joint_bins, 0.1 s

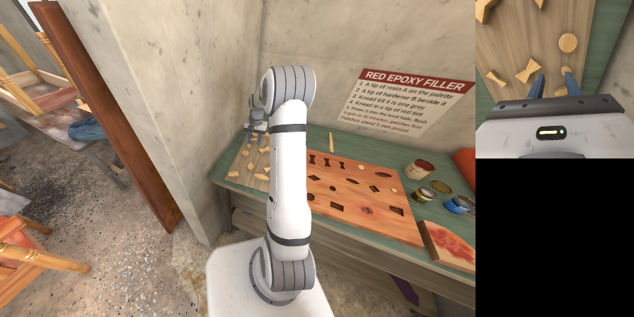R joints 9 34 92 0 54 19, 626 -88 62, -1 0 -100, 46 89 -1, 41. Torso joints 415. Base. Camera 2 134 627, 67 -14 -73, -21 -98 0

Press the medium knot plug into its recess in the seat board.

126 130 125 128 128 130 94 128 128 128 128
